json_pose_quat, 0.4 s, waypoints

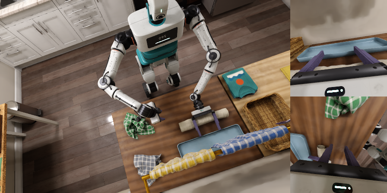R 549 -177 921, 1 34 -94, -100 3 0, 50. L 756 92 839, 98 -3 -17, -3 -100 -1, 128. Base. Camera 790 -226 1976, -37 -1 -93, 33 93 -14
{"right": {"position": [0.549, -0.177, 0.921], "rotation": [0.122, -0.686, 0.707, 0.120], "gripper": 0.050}, "left": {"position": [0.756, 0.092, 0.839], "rotation": [0.008, 0.766, -0.014, 0.643], "gripper": 0.128}, "base": [0.000, 0.000, 0.000]}

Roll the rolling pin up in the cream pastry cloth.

{"right": {"rotation": [0.122, -0.686, 0.708, 0.120]}, "left": {"position": [0.756, 0.092, 0.845], "rotation": [0.010, 0.765, -0.012, 0.643]}}
